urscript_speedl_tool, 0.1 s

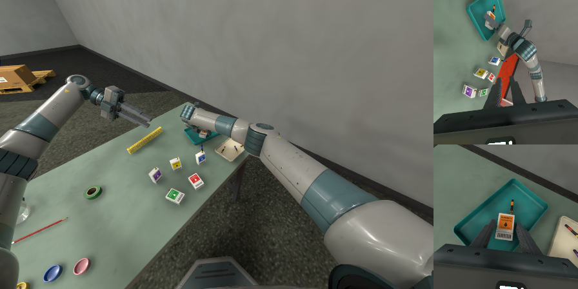R -74 589 684, 18 84 51, 94 0 -34, 61. L -291 368 493, 85 49 -17, 52 -84 17, 22. Camera 611, 0 71 70, 100 0 0

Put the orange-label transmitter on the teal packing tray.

speedl(in_tool([-0.002, -0.001, -0.015, 0.00, 0.00, 0.00]), a=5) # right
rq_move(134) # right
speedl(in_tool([0.000, 0.000, 0.000, 0.00, 0.00, 0.00]), a=5) # left
rq_move(211) # left
